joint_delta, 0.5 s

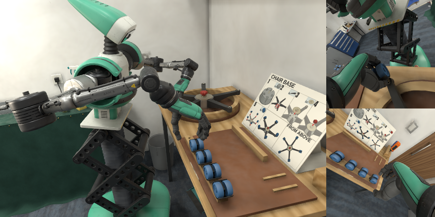R joints 87 111 -67 121 103 -63 -4, 386 -427 263, -1 0 -100, 97 26 -1, 49, tips 15 15 124, 21 79 125, 4 79 125, -13 80 122, -28 81 109. L joints 52 59 -50 119 109 -91 -75, 323 150 121, -4 -2 -100, 64 76 -4, 44, tips 15 -18 124, 21 -77 125, 4 -77 125, -13 -78 122, -28 -86 110. Torso joints 237. Base. Camera 395 -1041 637, -12 90 -41, 99 9 -9

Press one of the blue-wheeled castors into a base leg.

R500499500499500500500501t500500500r500500500l500500500 L482497490490479513481485t502457484i499525494m500512497r501508498l500499500 B500500500
